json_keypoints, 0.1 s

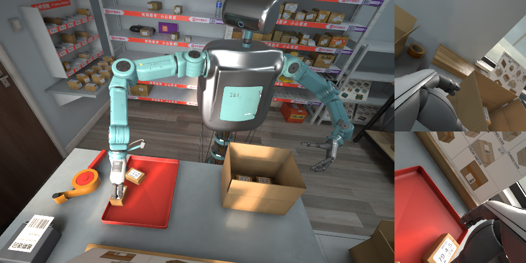R 407 -566 124, -19 -11 -97, 98 -12 -18, 95, tips 15 -8 124, 21 101 125, 4 102 126. L 413 238 228, -14 -96 -26, -96 6 27, 96, tips 15 12 123, 21 -106 124, 4 -106 126. Base. Camera 864 -359 797, -74 15 -66, 14 99 6
{"right": {"points": [430.1, -551.8, 241.1, 350.8, -558.7, 134.5, 463.0, -572.4, 113.8], "thumb": [15.3, -8.5, 124.1], "index": [21.4, 101.4, 125.5], "middle": [4.0, 101.5, 125.6]}, "left": {"points": [429.0, 353.0, 259.1, 356.9, 242.0, 244.0, 468.3, 234.5, 212.5], "thumb": [15.0, 11.8, 123.2], "index": [21.2, -105.7, 124.2], "middle": [4.2, -106.1, 125.5]}, "base": [0.0, 0.0, 0.000]}

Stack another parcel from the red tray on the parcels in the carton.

{"right": {"points": [431.1, -583.3, 229.1, 351.9, -585.5, 122.2, 462.9, -607.1, 102.1], "thumb": [15.3, -8.6, 124.5], "index": [21.3, 100.9, 126.3], "middle": [4.0, 101.7, 125.6]}, "left": {"points": [429.1, 353.0, 259.0, 356.9, 242.0, 244.0, 468.3, 234.4, 212.4], "thumb": [15.1, 11.8, 123.3], "index": [21.1, -105.3, 124.4], "middle": [4.2, -106.3, 125.5]}, "base": [0.0, 0.1, 0.000]}
